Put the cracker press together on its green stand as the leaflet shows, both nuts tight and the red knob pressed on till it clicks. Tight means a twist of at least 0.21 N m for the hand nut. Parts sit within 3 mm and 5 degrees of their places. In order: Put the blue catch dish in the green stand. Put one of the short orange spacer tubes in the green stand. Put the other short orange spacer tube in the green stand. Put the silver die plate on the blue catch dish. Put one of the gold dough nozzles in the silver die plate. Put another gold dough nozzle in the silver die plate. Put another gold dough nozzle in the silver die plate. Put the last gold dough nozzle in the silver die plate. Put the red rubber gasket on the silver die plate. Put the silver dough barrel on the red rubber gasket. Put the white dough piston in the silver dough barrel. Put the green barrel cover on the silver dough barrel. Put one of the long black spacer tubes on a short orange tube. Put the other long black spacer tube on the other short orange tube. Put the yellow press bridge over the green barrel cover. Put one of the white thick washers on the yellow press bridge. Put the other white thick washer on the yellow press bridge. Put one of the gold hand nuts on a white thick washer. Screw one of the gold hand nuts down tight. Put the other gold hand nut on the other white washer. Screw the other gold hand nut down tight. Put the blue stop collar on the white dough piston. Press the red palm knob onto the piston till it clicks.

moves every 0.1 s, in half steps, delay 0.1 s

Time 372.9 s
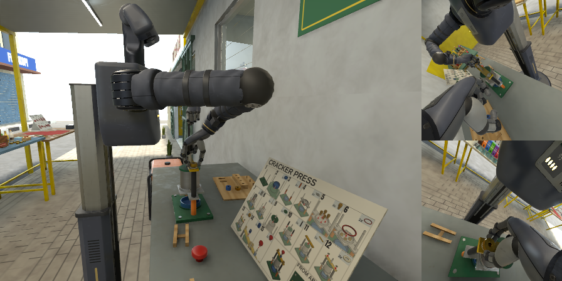C510 R482556457500600500400500505024t514527624i524566626m506565625r490540564l479539558e526488386 L469531553500600500509500600020t516478607i517428608m506457574r490460566l479461560e400493594

Rt503524493r500500497l501501497
Rt503526491i498485495m500489495
Rt504529490i498484495m500488495r500500497
Rt504532488i498482494m500486494r500501497l500500498
Rt504534487l500500498
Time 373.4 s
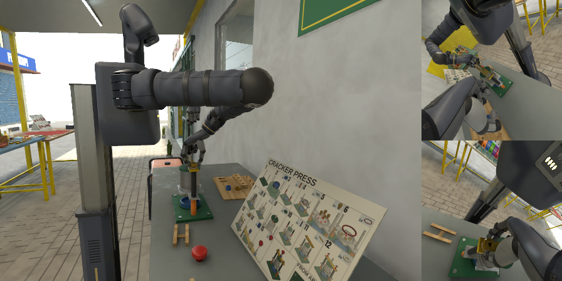C510 R482556457500600500400500505023t514527624i524565626m506564625r490540561l479540555e526488386 L469531553500600500509500600020t516478607i517428608m506457574r490460566l479461560e400493594

R500502500500502500500r500501497l500500498
R500502498500520500500l500501498
R500502498500540500500e490490463
R500502498500548500500t506533487r500501499
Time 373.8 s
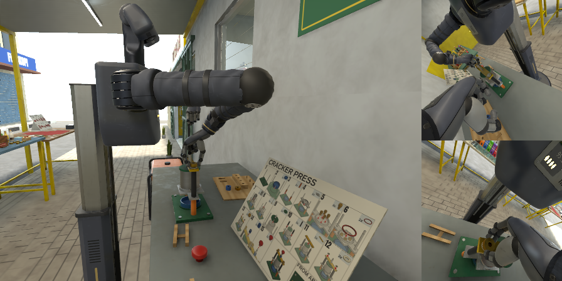C510 R482556457500600500401500511022t513527624i525565626m506564625r490541557l479540552e525488384 L469531553500600500509500600020t516478607i517428608m506457574r490460566l479461560e400493594

R500502498500550500500
R500500500500552500500t511533487m499484493l500501499
R500500500500552500500t513533487i496484494r499501499
R502502500502552500500
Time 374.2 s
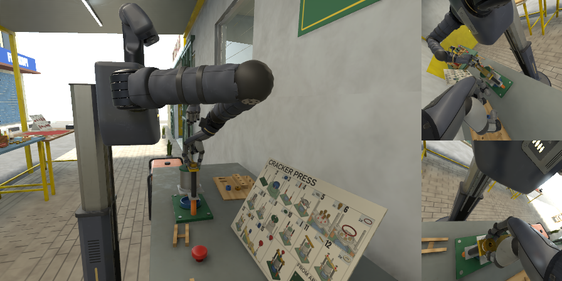C510 R482556457500600500411500546022t508528624i526563625m507565625r490542557l478541551e522486375 L469531553500600500509500600020t516478607i517428608m506457574r490460566l479461560e400493594

R502500500502548500500
R500500500500532500500t515533487r500501500
hold
Rt517533486
